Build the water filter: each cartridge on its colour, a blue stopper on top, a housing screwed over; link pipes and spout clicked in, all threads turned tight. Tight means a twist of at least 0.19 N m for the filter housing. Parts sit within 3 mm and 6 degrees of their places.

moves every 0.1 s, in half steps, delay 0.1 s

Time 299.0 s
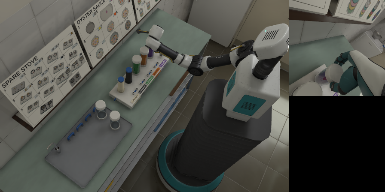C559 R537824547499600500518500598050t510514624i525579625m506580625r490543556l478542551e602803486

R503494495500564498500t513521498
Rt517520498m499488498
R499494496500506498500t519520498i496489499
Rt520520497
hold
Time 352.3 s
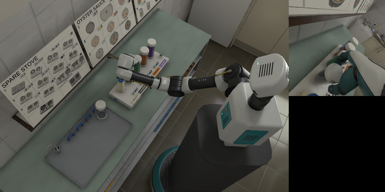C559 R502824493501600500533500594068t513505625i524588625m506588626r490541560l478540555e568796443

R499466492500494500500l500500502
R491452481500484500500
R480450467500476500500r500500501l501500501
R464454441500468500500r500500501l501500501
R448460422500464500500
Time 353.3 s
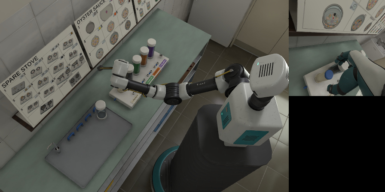C559 R486810468501600500493500600067t515506624i524588625m507588626r490540566l479539559e560791427

R445528404498464500500
R447536406498464500500
R447536406500464502500
R450534407500464502500
R455528416500468502500
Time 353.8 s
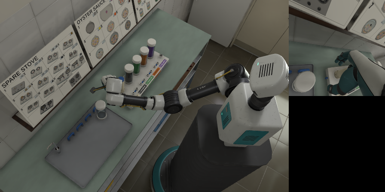C559 R471817445501600500462500593067t515506624i524588625m507588626r490540566l479539559e558787414

R468524441498478502500
R482520465498488502500
R493512485
R499502494500498500500
hold
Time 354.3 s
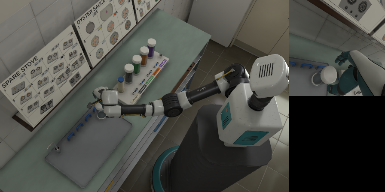C559 R463824432500600500447500585067t515506624i524588625m507588626r490540566l479539559e557784408

R504496499
hold
hold
R502508500
R500524500500500502500
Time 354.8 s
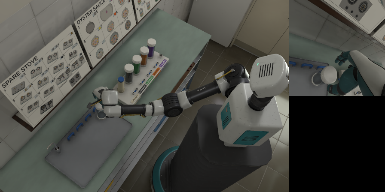C559 R464824432501600500447500585067t515506624i524588625m507588626r490540566l479539559e557784408

R502534500
R502532500
R504526499
R502520498
R502512498
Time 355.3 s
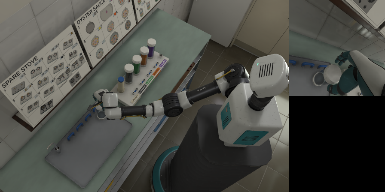C559 R463831432500600500447500585067t515506624i524588625m507588626r490540566l479539559e558785409

R502502498
hold
hold
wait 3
R500496498
hold
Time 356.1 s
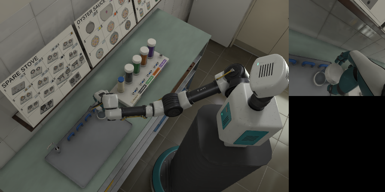C559 R463833432500600500447500585067t515506624i524588625m507588626r490540566l479539559e558785409

hold
hold
Rt500507500i500493500m500493500
Rt500512500i500488500m500488500
Rt500512500i500488500m500488500
Rt500506500i500494500m500497500
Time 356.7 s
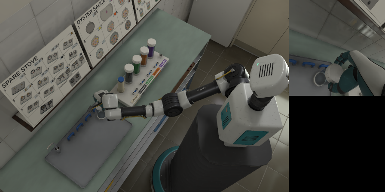C559 R463833432500600500447500585053t515512625i524580625m507581626r490540566l479539559e557785409

Rt501507500i499499500m500498499r500500499
R502498498t501515498i499496499m499495498r500500497l500500497
R502494498t502521497i499493499m499491497l501500497
R502482500i499492499r500500497
R504462501500498500500t501521497i499488499m500488498r500500497l501501498
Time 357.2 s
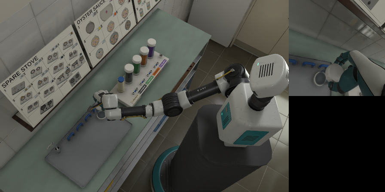C559 R463833432500600500447500585051t515514624i524580625m506580625r490540563l479540557e557785409

R508434509500494500500l500500498
R513410514500492500500r500500497l500500498
R516396524500488500500t501521496r500501497l500500498
R519392527500486500500
R521396537502484500500r500501497l500501498
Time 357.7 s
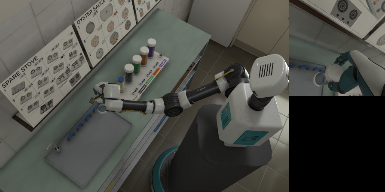C559 R465815436500600500441500581051t515513625i524579626m506579626r490540559l478540554e558786410

R524398545502482500500
R529406554500478500500
R535418563500476500500r500501499l500501499
R543432574500472500500
R550446581500470500500
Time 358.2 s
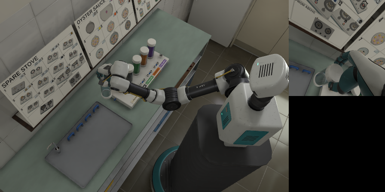C559 R472793449500600500428500569051t515513624i524579626m506579626r490541557l478541552e557786418

R559462583500468500500t500522496r500501499
R565476584500466500500
R564492578500468500500
R558498569500470500500
R540508546500480500500
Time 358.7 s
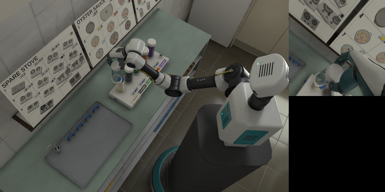C559 R486787470499600500412499547051t514514624i524579626m506580626r490542556l478542551e563791441

R524512522500488500500
R509508505
hold
hold
Rt502521496m500489497
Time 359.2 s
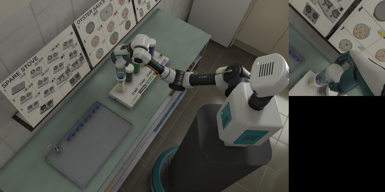C559 R490789475499600500408500540051t514514624i524579626m506580626r490542556l478542551e570794452

hold
hold
R501504496
R501514496500500498500
R501524496
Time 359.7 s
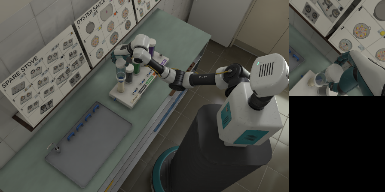C559 R490790475499600500408500540051t514513624i524579626m506579625r490542556l478542551e570794452

R502530498
R502538498
R502546498
R504552497
R504554497
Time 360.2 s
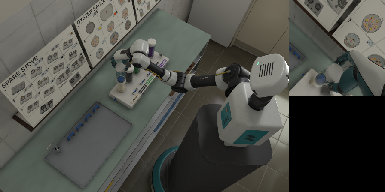C559 R490800475501600500408501540051t514513624i524579626m506579625r490542556l478542551e574798451

R502554498t503522497
R501552496
R501550496
R502544498
R502538498
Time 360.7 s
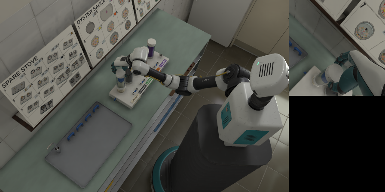C559 R490814475501600500408501540051t515513624i524579626m506579625r490542556l478542551e580803450

R504530497
R504520497
R502512498
R504506497
R506504499
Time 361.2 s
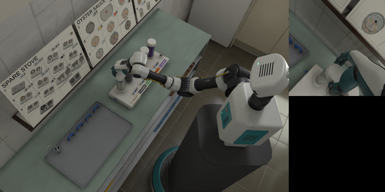C559 R490821475500600500408501540051t515513624i524579626m506579625r490542556l478542551e583806449

hold
hold
hold
R504496499502540500500
R502496500500582500500t500522496
R502496498500608500500
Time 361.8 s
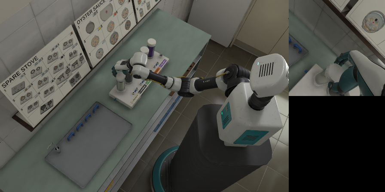C559 R490822475500600500411500547051t516513624i524579626m507579625r490542556l478542551e583806448

R502496498502610498500
R502496498502608498500
R502496498502608498500
R504496499500608500500
R504496499500606500500
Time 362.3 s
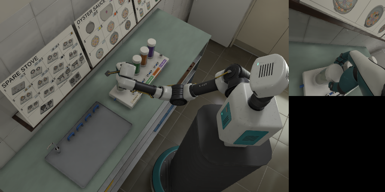C559 R490822475500600500484500599051t514513624i524579626m506579625r490542556l478542551e569799432

R504496497500594500500
R504496497500582498500
R504496497500570498500
R504496497500544500500
R504496497500520500500
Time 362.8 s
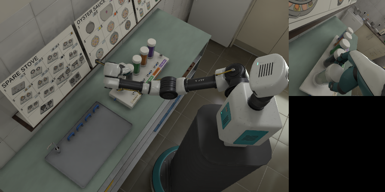C559 R490822475501600500557500582051t514513624i524579626m506579625r490542556l478542551e553779431

hold
hold
Rt503521497
R504496497500500502500t501511499i499495499m500495499
Rt499500500i500499500m500499500
